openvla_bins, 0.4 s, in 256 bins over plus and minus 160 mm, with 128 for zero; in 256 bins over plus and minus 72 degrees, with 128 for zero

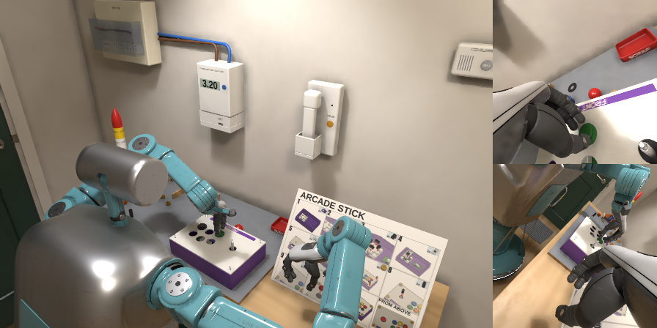R 142 305 923, 1 89 46, -77 -29 57, 38, tips 16 20 124, 24 73 125, 7 73 125. L -91 215 1184, 1 89 46, -15 46 -87, 16, tips 15 -31 124, 24 -63 125, 6 -62 125. Base. Camera 842, -1 -89 -46

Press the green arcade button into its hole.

128 128 128 128 128 128 99 128 128 128 128 128 128 128 128 128 128 130 129 128 128 128 20 128 123 127 127 131 127 128 131 127 128 128 128
